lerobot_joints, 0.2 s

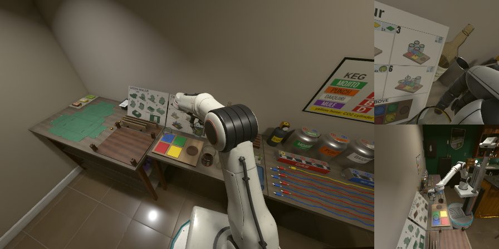R joints -34 34 84 -63 77 83, 669 246 183, 0 -1 -100, 61 -79 0, 45, tips 21 22 177, 22 111 178, 9 64 89, -14 60 80, -31 60 72. Torso joints 566. Base. Camera 22 178 816, 70 17 -69, 24 -97 0
{"j1.pos": -33.6, "j2.pos": 34.2, "j3.pos": 84.2, "j4.pos": -63.3, "j5.pos": 77.2, "j6.pos": 83.2, "grip.pos": 33, "thumb_x.pos": 21.0, "thumb_y.pos": 22.0, "thumb_z.pos": 176.6, "index_x.pos": 22.0, "index_y.pos": 111.5, "index_z.pos": 178.2, "middle_x.pos": 9.1, "middle_y.pos": 64.2, "middle_z.pos": 89.3, "ring_x.pos": -14.0, "ring_y.pos": 60.0, "ring_z.pos": 80.1, "little_x.pos": -31.1, "little_y.pos": 59.5, "little_z.pos": 72.5, "t1.pos": 565.5, "forward.pos": 0.0, "left.pos": 0.0, "turn_left.pos": 0.0}

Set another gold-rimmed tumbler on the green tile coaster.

{"j1.pos": -38.6, "j2.pos": 34.5, "j3.pos": 83.0, "j4.pos": -62.9, "j5.pos": 76.3, "j6.pos": 82.1, "grip.pos": 22, "thumb_x.pos": 23.3, "thumb_y.pos": 48.6, "thumb_z.pos": 171.7, "index_x.pos": 24.3, "index_y.pos": 85.1, "index_z.pos": 173.4, "middle_x.pos": 9.1, "middle_y.pos": 64.4, "middle_z.pos": 89.3, "ring_x.pos": -15.1, "ring_y.pos": 61.7, "ring_z.pos": 79.1, "little_x.pos": -30.6, "little_y.pos": 59.5, "little_z.pos": 72.3, "t1.pos": 565.6, "forward.pos": 0.0, "left.pos": -0.1, "turn_left.pos": 0.0}
